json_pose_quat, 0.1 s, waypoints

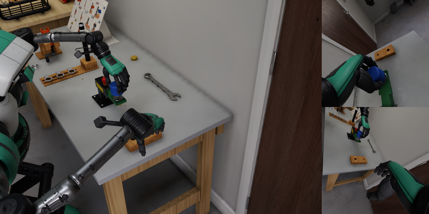R 540 -149 250, 4 13 -99, 34 93 14, 66, tips 15 6 125, 21 88 126, 4 88 126, -12 88 121, -27 87 109. L 467 292 164, 1 -1 -100, -61 79 -1, 46, tips 16 -17 124, 22 -76 125, 4 -79 125, -13 -73 122, -28 -74 109. Base. Camera 483 -895 946, 11 79 -61, 98 -18 -4
{"right": {"position": [0.540, -0.149, 0.250], "rotation": [0.008, 0.173, 0.982, 0.069], "gripper": 0.066, "thumb": [0.015, 0.006, 0.125], "index": [0.021, 0.088, 0.126], "middle": [0.004, 0.088, 0.126], "ring": [-0.012, 0.088, 0.121], "little": [-0.027, 0.087, 0.109]}, "left": {"position": [0.467, 0.292, 0.164], "rotation": [0.004, -0.323, 0.946, -0.006], "gripper": 0.046, "thumb": [0.016, -0.017, 0.124], "index": [0.022, -0.076, 0.125], "middle": [0.004, -0.079, 0.125], "ring": [-0.013, -0.073, 0.122], "little": [-0.028, -0.074, 0.109]}, "base": [0.000, 0.000, 0.000]}

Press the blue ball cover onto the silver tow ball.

{"right": {"position": [0.540, -0.149, 0.251], "thumb": [0.016, 0.006, 0.125], "little": [-0.027, 0.088, 0.109]}, "left": {"position": [0.467, 0.292, 0.170], "rotation": [-0.003, -0.326, 0.945, -0.003], "gripper": 0.030, "thumb": [0.017, -0.042, 0.119], "index": [0.021, -0.064, 0.123], "middle": [0.004, -0.071, 0.124], "ring": [-0.012, -0.071, 0.121], "little": [-0.028, -0.073, 0.109]}}
